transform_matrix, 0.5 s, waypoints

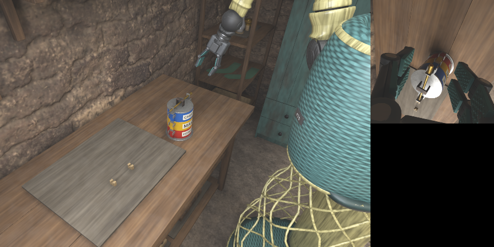R 485 -436 296, 39 4 -92, -83 45 -33, 65. Base. Camera 534 633 824, 2 -77 -63, -100 -6 4
matrix: -0.403 -0.828 0.388 0.485 -0.892 0.451 0.036 -0.436 -0.205 -0.332 -0.921 0.296; gripper: 0.065
base: 0.000 0.000 0.000

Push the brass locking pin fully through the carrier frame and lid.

matrix: -0.403 -0.829 0.388 0.486 -0.892 0.450 0.035 -0.432 -0.203 -0.332 -0.921 0.297
